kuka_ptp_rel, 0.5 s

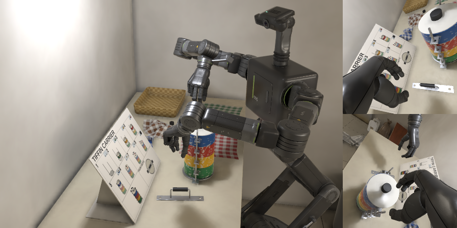R joints 103 40 -72 129 86 -78 48, 341 -40 321, 0 0 -100, 70 71 0, 50, tips 15 14 124, 24 79 125, 6 79 125, -10 40 66, -21 39 59. L joints 95 48 -85 84 116 -70 -43, 516 184 242, 0 0 -100, -23 97 0, 33, tips 15 -23 124, 23 -71 125, 6 -71 124, -10 -40 65, -21 -39 59. Torso joints 301. Base. Camera 901 1257 954, -28 -85 -44, -95 31 0

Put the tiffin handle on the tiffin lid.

R: PTP_REL {A1 -0.46, A2 8.96, A3 3.45, A4 2.09, A5 5.46, A6 -0.53, A7 -6.59}
L: PTP_REL {A1 -4.33, A2 -4.91, A3 0.12, A4 -5.23, A5 3.77, A6 -5.47, A7 -17.85}
L: GRIP(39.6)
L: SET_thumb({thumb_x 0.0, thumb_y 4.9, thumb_z 1.0})
L: SET_index({index_x 0.2, index_y -3.3, index_z -0.1})
L: SET_middle({middle_x 0.0, middle_y -2.1, middle_z 0.3})
L: SET_little({little_x -0.1, little_y 0.0, little_z 0.9})
